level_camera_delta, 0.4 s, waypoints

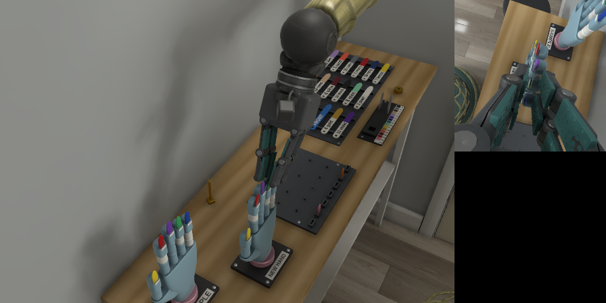R 60 567 574, -24 90 -38, -84 0 54, 16. Camera 791, -2 67 74, 100 3 0

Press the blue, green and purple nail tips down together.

R500500500500500500484
